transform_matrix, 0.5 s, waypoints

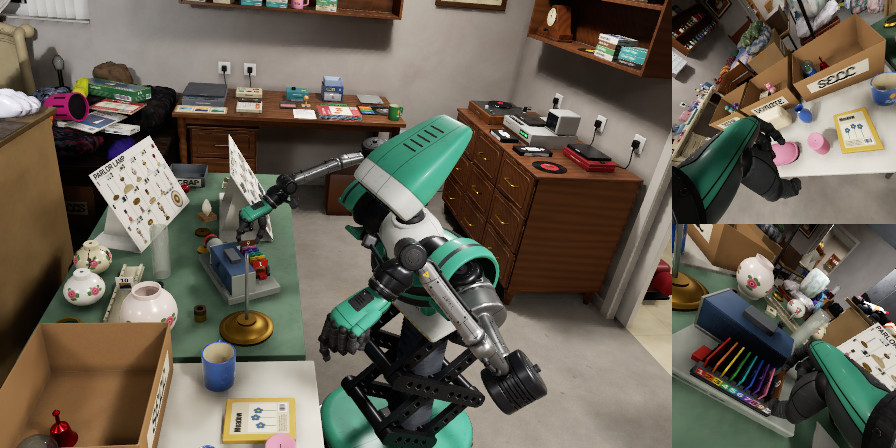R 379 -456 840, 19 0 -98, 98 5 19, 29, tips 15 16 124, 15 76 126, 6 45 63, -10 43 56, -22 42 51. L 479 325 1045, 0 -1 -100, -100 -1 0, 37, tips 15 -11 124, 15 -83 126, 6 -43 74, -10 -40 66, -21 -39 60. Base. Camera 901 957 1701, -46 -76 -46, -88 48 8
right matrix: -0.046 0.981 0.186 0.379 0.999 0.047 0.003 -0.456 -0.006 0.186 -0.983 0.840; gripper: 0.029; thumb: 0.015 0.016 0.124; index: 0.015 0.076 0.126; middle: 0.006 0.045 0.063; ring: -0.010 0.043 0.056; little: -0.022 0.042 0.051
left matrix: 0.012 -1.000 0.005 0.479 -1.000 -0.012 -0.006 0.325 0.006 -0.005 -1.000 1.045; gripper: 0.037; thumb: 0.015 -0.011 0.124; index: 0.015 -0.083 0.126; middle: 0.006 -0.043 0.074; ring: -0.010 -0.040 0.066; little: -0.021 -0.039 0.060
base: 0.000 0.000 0.000

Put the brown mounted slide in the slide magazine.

right matrix: -0.047 0.993 0.112 0.383 0.999 0.047 0.003 -0.456 -0.002 0.112 -0.994 0.824; gripper: 0.014; thumb: 0.016 0.028 0.123; index: 0.016 0.064 0.124; little: -0.021 0.042 0.051
left matrix: 0.012 -1.000 0.005 0.479 -1.000 -0.012 -0.006 0.325 0.006 -0.004 -1.000 1.045; thumb: 0.014 -0.011 0.124
